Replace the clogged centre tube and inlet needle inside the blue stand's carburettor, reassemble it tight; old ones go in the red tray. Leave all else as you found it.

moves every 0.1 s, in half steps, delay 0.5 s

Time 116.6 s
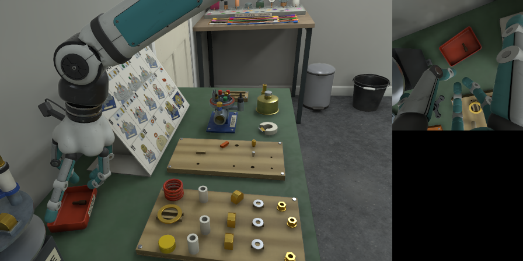C532 R439593364474597502596525514021t500482647i613463629m511515646r489515647l389464631e549496359

R570460574497506493500
R568466578500506493500
R566470581500506493500
R563472585499508495500
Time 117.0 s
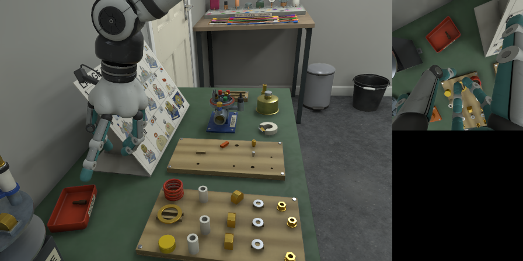C532 R457581374478598502597521508021t500482647i613463629m511515646r489515647l387463629e562480363

R562476586499508495500
R561480588499506495500
R558484591499506495500
R555490591500506493500
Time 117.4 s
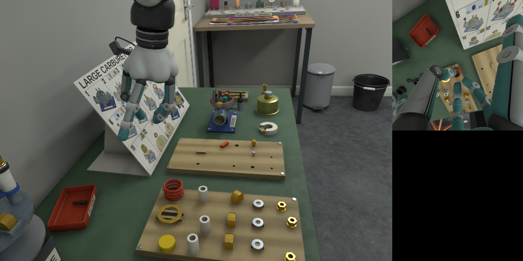C532 R472573391483599501598517504021t500482647i613463629m511515646r489515647l387463629e573471368

R554494593500506493500
R553498595499506495500
R550504595500506496500
R548512594501508494500
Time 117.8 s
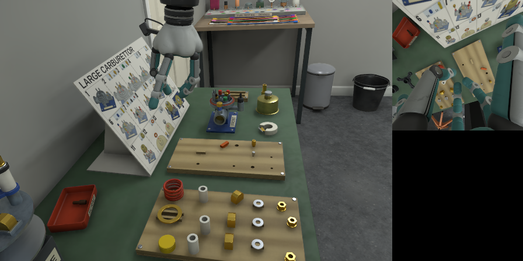C532 R485568410486599501599514498021t500482647i613463629m511515646r489515647l387463629e580467374

R544520594501508494500
R541530592499506495500
R535542589499508495500
R529558580501508494500
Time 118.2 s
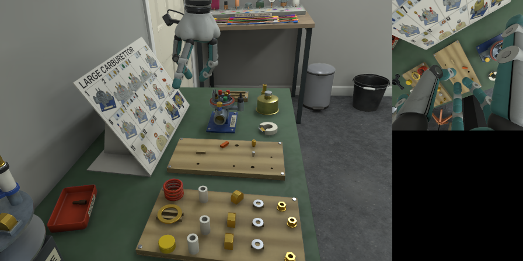C532 R496568431491600500599509493021t500482647i613463629m511515646r489515647l387463629e583467381

R519574565501508494500
R509580543500506496500
R503574523502504497500
R502556508
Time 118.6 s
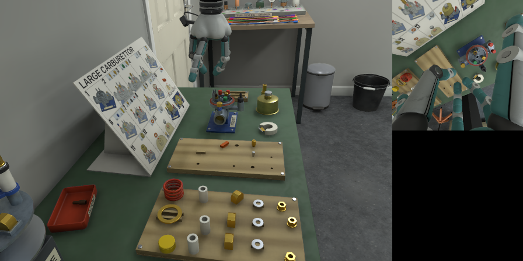C532 R505573451495600499599505488021t500482647i613463629m511515646r489515647l387463629e582472391

R502538501500502500500
R501520498
R501508498
hold
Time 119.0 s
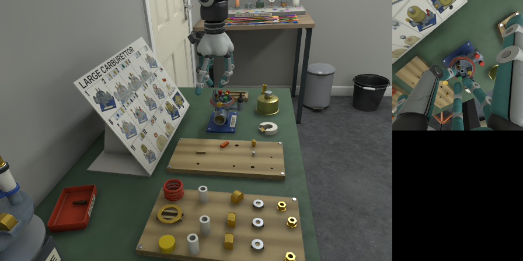C532 R509590464500600499598500483021t500482647i613463629m511515646r489515647l387463629e577482401

Rm500501501
hold
Rt500504500m499499501r502498500
Rt500506500m497497500r503496500
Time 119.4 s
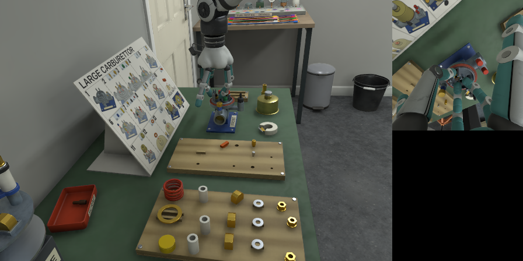C532 R508598465500600499598500481020t500482647i613463629m511515646r489515647l387463629e574486404

Rm497496500r503496500
Rt500506500m497496500r503496500
Rt500502500m497496500r503496500
Rt500500499m497496500r503495500
Rm496495500r504495500
Rm495494501r505495501
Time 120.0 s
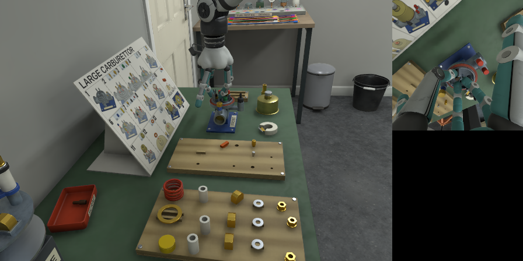C532 R509598465500600500598500482014t500486647i613463629m509513647r491512647l387463629e574486404

Rt500502499r503498498
Rt500507497i499501501m497497496r504496496l502501502
Rt500512494i496502504m495495492r506493492l506502505
R500502500t500513493i494502505m495493492r506491493
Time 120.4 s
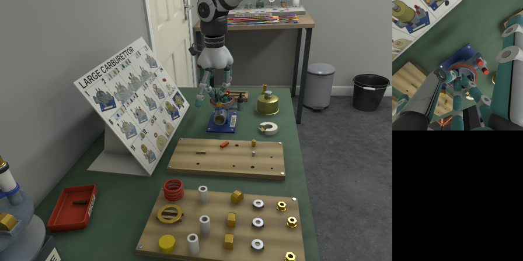C532 R508598465500600500598500481007t500487647i613463629m507508647r493508648l387463629e574486404

Rt500509495i494502505m496493494r505492494l506502505
Rt500506497i494502505m496494496r504493496l506502505
Ri494502505l506502505
Ri494502505m496494496l506502504
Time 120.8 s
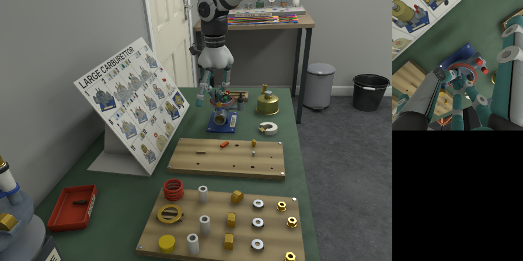C532 R509597465500600500598500481003t500488647i612464630m505506648r495506648l388463630e574486404

Rt500507496i495502504r504492495l506502504
Rt500506496i497501502r503493495l506502504
R503496499t500506497m497495497r503493496l507502504
R503494499t500505497l506502504
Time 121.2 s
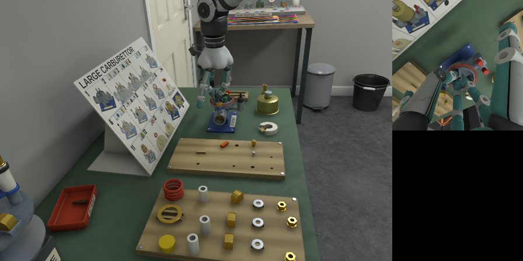C532 R508598465500600500598500481003t500489646i605466636m505507647r495507647l396466636e574486404

R502492501i502499498r503494497
R502488501l503501501
R501484498i504498497m498496497l499500499
R501478498i505498496l499500499
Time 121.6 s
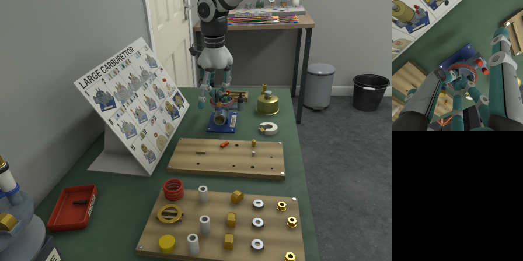C532 R509598465500600500598500481003t500489646i599468641m505507647r494507647l403468641e574486404

R503472499r503494496
R511470490i505499496
R525476470502498501500
R536482444501496503500t500507497i504499497m497496497r503493496l501501501
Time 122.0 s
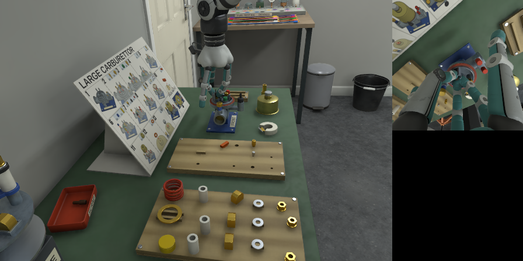C532 R508596465500600500598500481003t500488646i596469643m505506647r494507647l409470644e575486404

R537480419501496503500t500507496m496495497l502501501
R528480403500494504500t500505497m498497498r502494497
R513480393500492504500l501500500
R497482393500492504500t500506497m498496498r503494496
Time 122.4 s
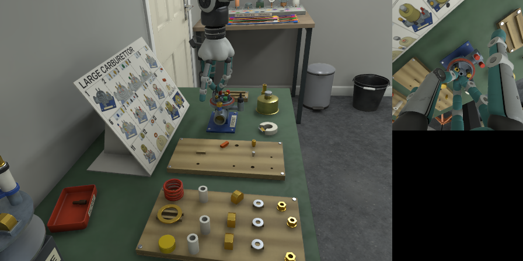C532 R510591463500600500598500482003t500488646i597469642m506506646r494506647l407470643e576483402

R482484394500494504500t500507497r504493496
R468488397499494506500t500508496m497495497r504493495l501500500
R459490401500492507500t500505497m498497498r503495497
R453492404500492507500l499500500
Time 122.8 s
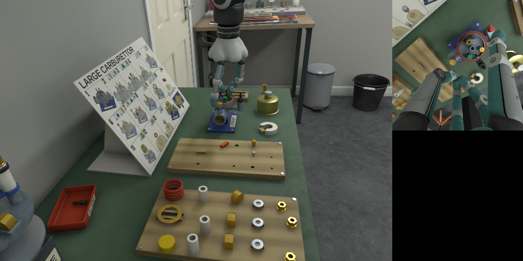C532 R516587445497600501599503486003t500488646i596469643m505506646r494506647l409471644e584471391

R446494407499492506500t500505497i505498496r503494496
R439496412499492506500
R434500416500492507500t500506497m498496498
R429502420500492507500m498497498r503494497l499500499
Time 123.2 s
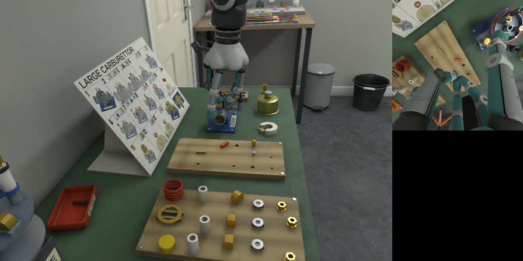C532 R511584421492600501599508491003t500489646i596469643m506506647r494506647l410471644e588464380

R427504424501494505500m498496498
R422504428500494507500
R419508433500492507500m498497498
R418512439500492507500m498496498
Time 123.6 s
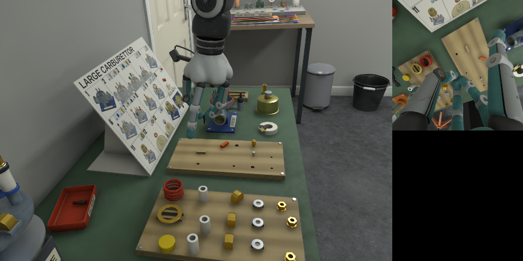C532 R497583401488599501599512497003t500488646i596469643m506506647r494506647l408470644e586464372

R413516443500492507500t500507496i505499497m497496497r504493495l501500501
R409518450502492508500t500508496i504499497m497495497r504492495l502500501
R406524458502492508500l503501502
R406528467502492508500
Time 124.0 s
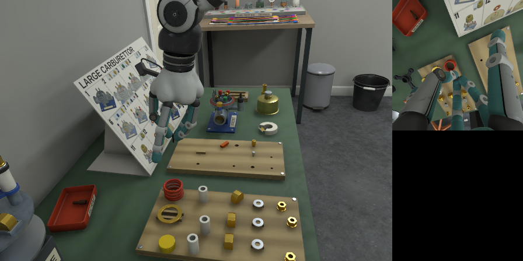C532 R480585384484599502599516503003t500488646i596469643m506506647r494506647l408470643e577468367

R403534479502494508500i497501502
R405540492500494507500i495501503
R407546507500494507500
R415548521502494508500
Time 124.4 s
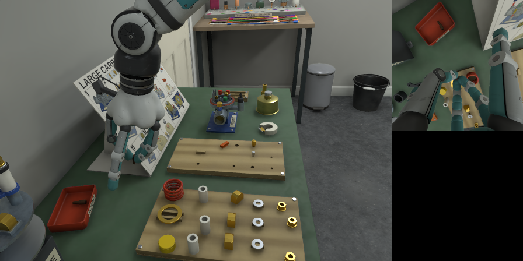C532 R459589372479598502597520509003t500489646i599468641m505506647r494506647l408470644e564478363

R428546531503494507500
R441542537501494505500i498501501l501500500
R460540532
R480536521500498504500t499506496m498496497r504494496
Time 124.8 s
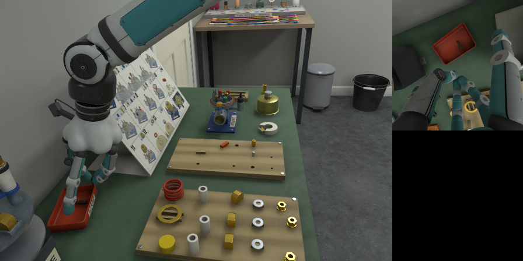C532 R438598367475597502596524514003t500489646i596469642m505506647r494506647l410471645e550495361

R494530510t499506497i499501501m499497498r503494497l499500500
R500522504i499500500r503495497l497499499
R502512504i501500499
Rr503494496l497499498
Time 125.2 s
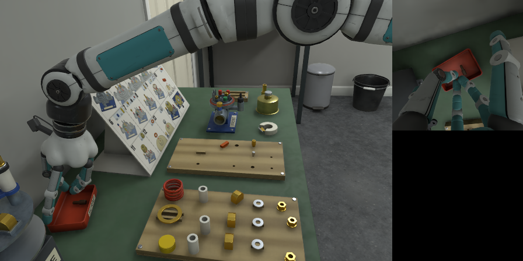C532 R422608373472596502594527519003t500489646i594469643m505506647r494506647l411471645e539520364

hold
hold
R504502500t500504498m499498499r502496498
R504506500t500501499m500499499r501498499l500500501
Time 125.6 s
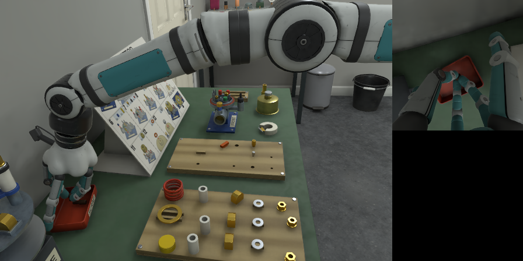C532 R420615375471596502594528519004t500489646i592470644m506506647r494506647l409471645e537530365

Rt500499500m500501500r500501500l501500501
Rm500501500
R504486500t500499500m501501500r499501500
R504472500m501501500
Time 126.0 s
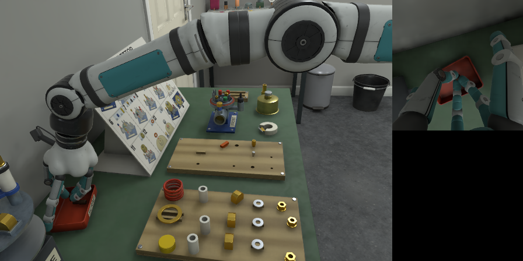C532 R420615375471596502594528519004t500489646i594470643m506506647r494506647l407470643e537530365

R510454499t500497500m502502500r498502500
R515444498t500494500i506498496m504506500r496506499l493498496
R520450498t500494500i512496492m504507500r496507499l487496492
R520466498i514495490l485495490
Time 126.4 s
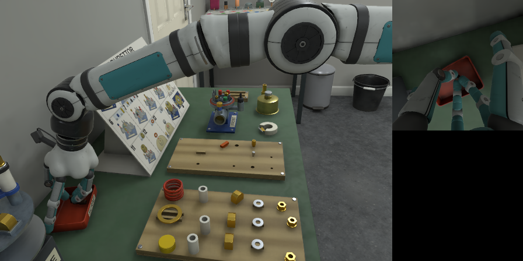C532 R420616375471596502594528519006t500487647i594470643m506508647r493508647l408470644e537531365

R514482499t500499500i512496491m502504500l488496491
R507494500i508497494l492497493
Rl495498495
Ri502499498l496499497
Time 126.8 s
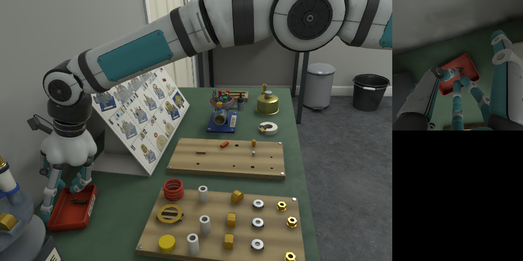C532 R422606375470596502594529519015t500482647i597469641m509511646r491511647l405469642e539523365

hold
hold
R504482498500502500500i502499498
R509466493501502498500
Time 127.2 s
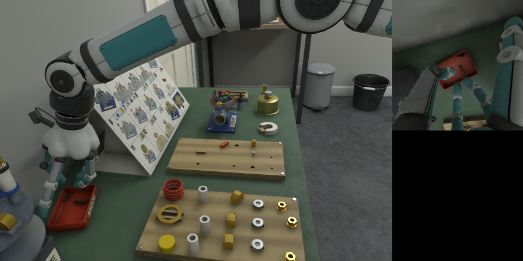C532 R424604375471596502594528519023t500480647i612464630m512516646r488515646l390464632e540516365

R516440489499502497500i502500498
R524420487498504496500
R539408489499506495500i501500499
R555410493499506495500i503499497
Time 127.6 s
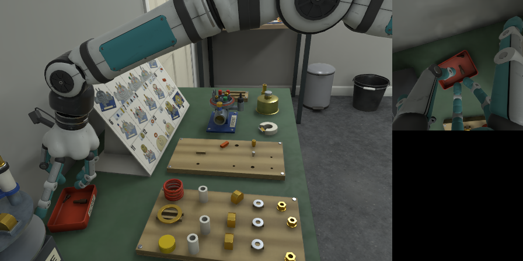C532 R424603375471596502594528519023t500480647i611464631m512516646r488515646l387464629e540516365

R572420504497506493500i503499497
R585434514498506492500
R593454523498506492500
R601470530498506492500
